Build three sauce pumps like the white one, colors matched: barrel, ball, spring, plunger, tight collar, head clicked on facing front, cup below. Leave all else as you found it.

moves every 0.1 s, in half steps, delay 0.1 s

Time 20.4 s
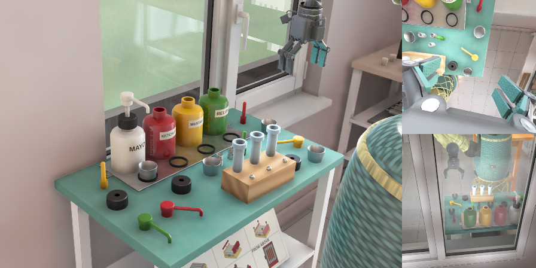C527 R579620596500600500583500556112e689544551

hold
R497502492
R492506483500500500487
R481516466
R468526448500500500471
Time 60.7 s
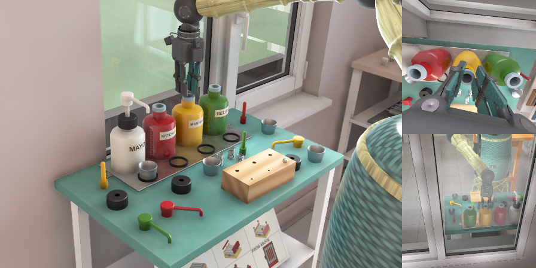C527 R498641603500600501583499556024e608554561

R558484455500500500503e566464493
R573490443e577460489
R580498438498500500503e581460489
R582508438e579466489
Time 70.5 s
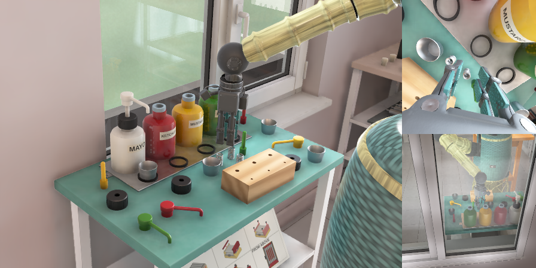C527 R528668579500600501524499597036e636556570

R500508500500500500495e501508504
R502520498e499514508
R502532498
R500538500
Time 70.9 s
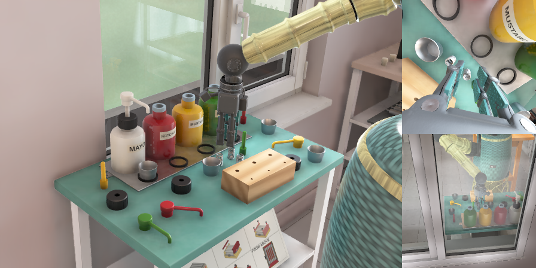C527 R528669579500600501524499597031e636557570

R500530500
R500518500
R500506498
hold
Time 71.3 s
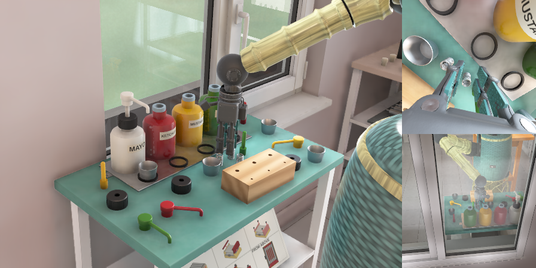C527 R528676579500600501524499597031e634560571

hold
R500500500500500500485
hold
hold
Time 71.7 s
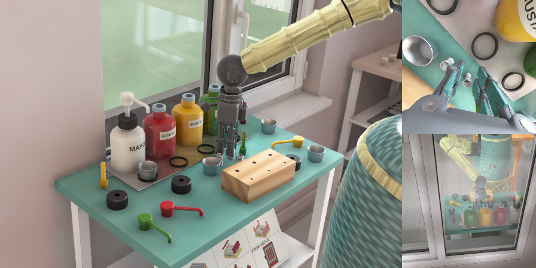C527 R528676579500600501524499597029e634560571

hold
R500498500
R500486500500500500496
R498472502
R495448511e515488494
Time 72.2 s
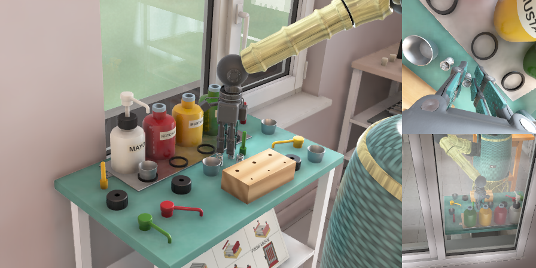C527 R528675579500600501524499597019e634559571

R491428521e517486492
R489418534e513482490
R484414545e507484491
R481414553e501486492
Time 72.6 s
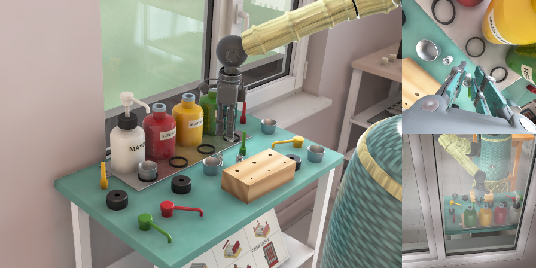C527 R527661583500600500524500597019e637556569

R482418559e495490493
R479422566e487494496
R477428570e477500497
R474440576e470506500
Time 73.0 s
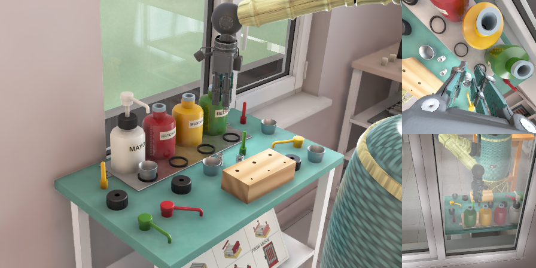C527 R523643596500600500524500597019e636554568

R471450583e460512504
R471468583e456520506
R474486576e455524508
R482500559e465522507
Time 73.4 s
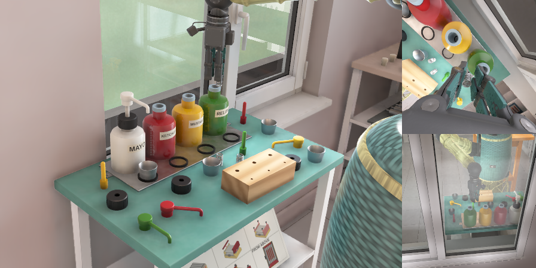C527 R517632613500600499524501597019e628557569

R487504538e478516505
hold
R499500504
hold
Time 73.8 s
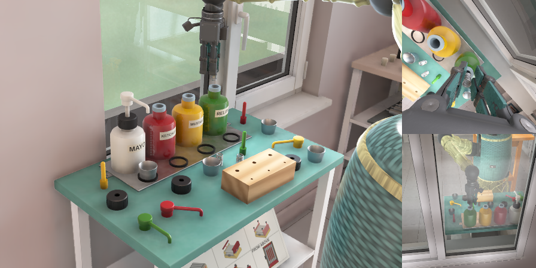C527 R514633622500600500524500597019e623560570

hold
R504512497
R507520495
R506526497
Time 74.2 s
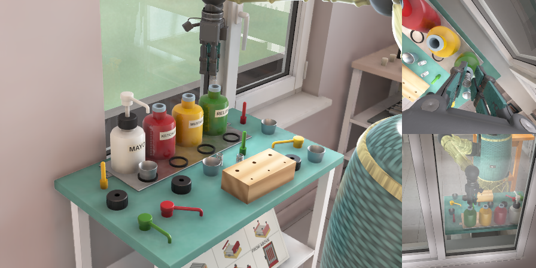C527 R515633622500600500524500597019e623560570

R504526497
R500526498
R500522500
R500520500
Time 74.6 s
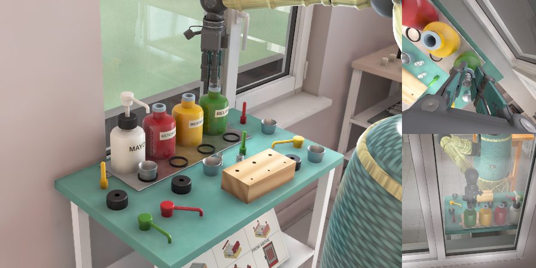C527 R516639622500600500524500597019e624562571

R500518498
R500510498
hold
hold
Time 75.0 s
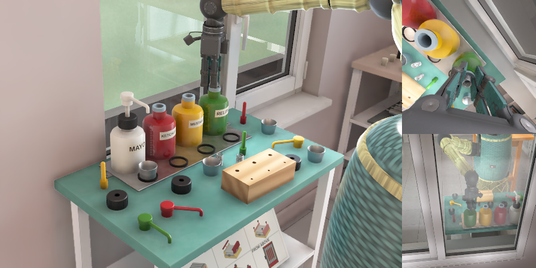C527 R516643622500600500524500597019e623563572

hold
hold
R500500500500500500512
hold
hold
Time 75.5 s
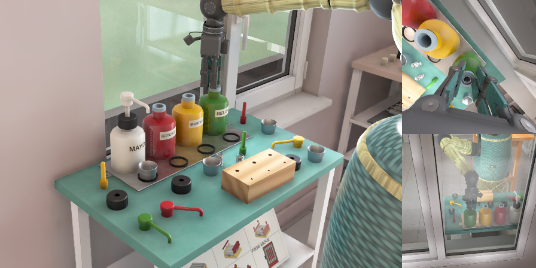C527 R516643622500600500524500597032e623563572

hold
R499496496
R501488492
R507480475500496500500e518488498
R517476447500492500500e535478493
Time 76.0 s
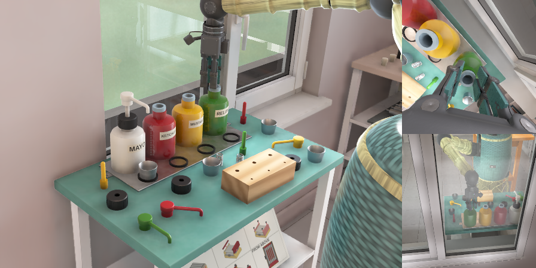C527 R516642621500600500524500597031e624562571

R524480424500490500503e547468487
R530486409500488500500e550466485
R531502401500486500500e549470487
R531522401498486498500e543480492
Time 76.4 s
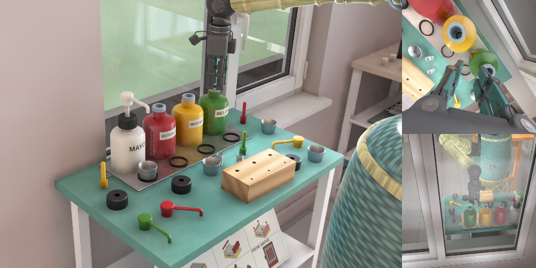C527 R520638606500600501517499599034e633556569

R529540407498488498500e536490497
R528556413498490500500e528498500
R527566419498490500503e521504503
R524572424498490500503e509508505
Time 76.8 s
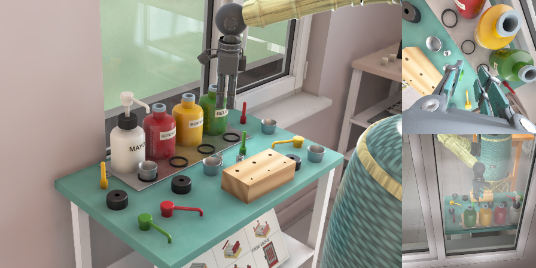C527 R527646587500600501508499600034e641553568

R519574431498490498500e501512508
R518572439500492498500e497514508
R516560453500494500500e495512507
R512542468498494500500
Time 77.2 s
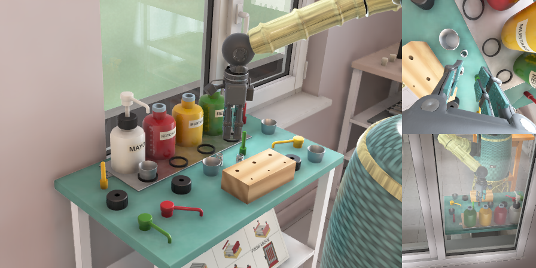C527 R531661572500600501501499600037e642555569

R506522483
R501508494
hold
hold
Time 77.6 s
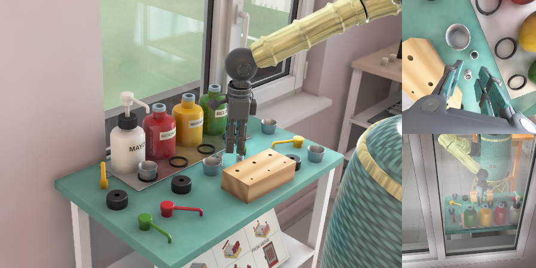C527 R533667567500600500498500600037e641556570

hold
R503508504500500500494
R507520505
R505532503
R502538502
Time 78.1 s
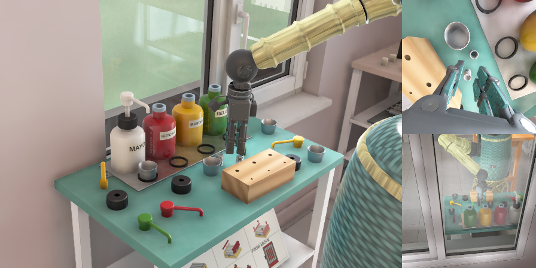C527 R533669568500600500498500600031e641557570

R500532500e493514509
R500520500e497510506
R500508500e499506504
R500502498
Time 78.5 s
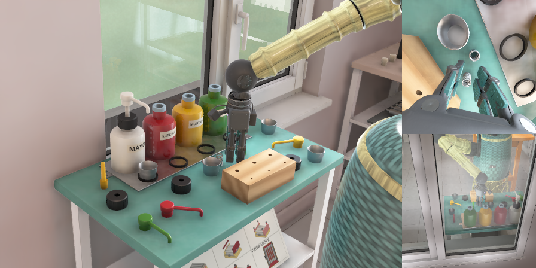C527 R534676568500600500498500600031e639560572

hold
R500500500500500500485
R500498500
hold
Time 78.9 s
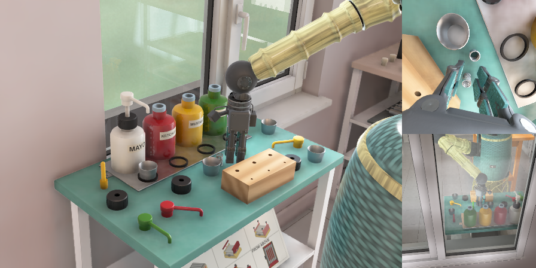C527 R534676568500600500498500600030e639560572

hold
R500498500
R500488500500500500496
R498470500
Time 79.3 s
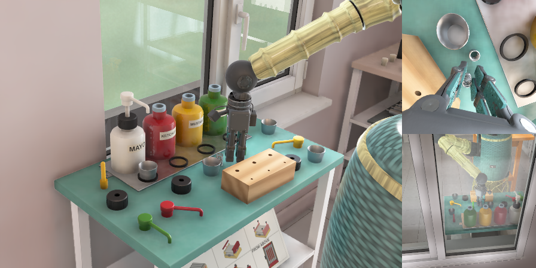C527 R534676568500600500498500600019e639560572

R487444508
R476424517e504480487
R466414529e496482488
R457412536e486482488
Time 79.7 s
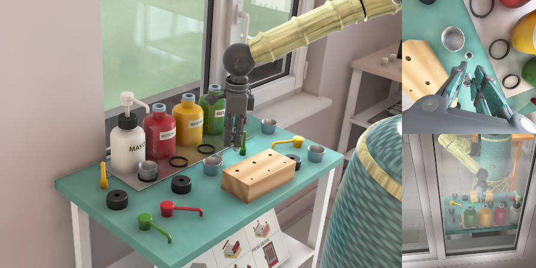C527 R531663571500600500498500600019e641556570

R449414541502500500500e474484487
R444418544e466488489
R440424549e458492492
R437430551e449496493
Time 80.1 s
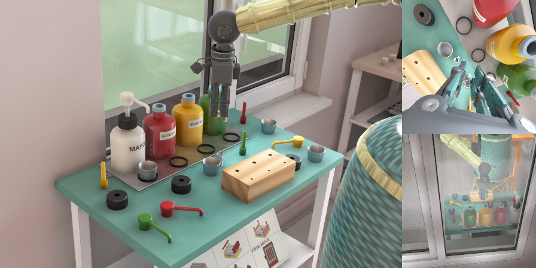C527 R519645580500600500498500600019e636553567

R431442556e438504492
R425454559e428512494
R426470561e425520496
R431486558e425526498
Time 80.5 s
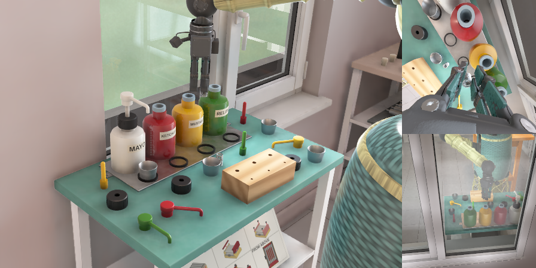C527 R505633592500600500498500600019e623554566

R448500544e443526500
R467506527
R486504512
hold
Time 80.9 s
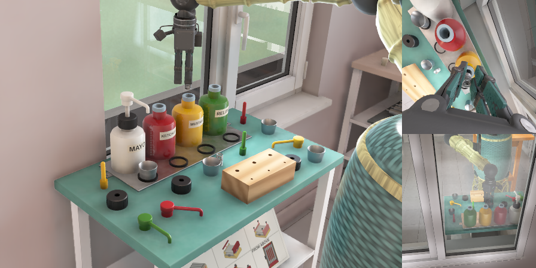C527 R495632600500600500498500600019e610559566

hold
hold
R504508499
R508518499
R508526499
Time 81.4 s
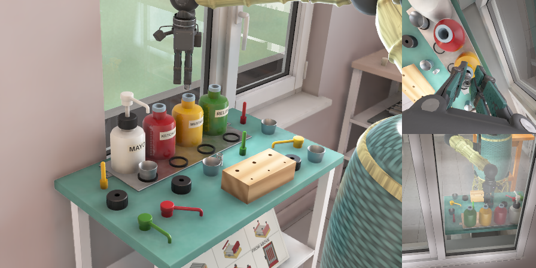C527 R495633600500600501498499600019e610559566

R504526497
R502524498
R500522500
R500522500
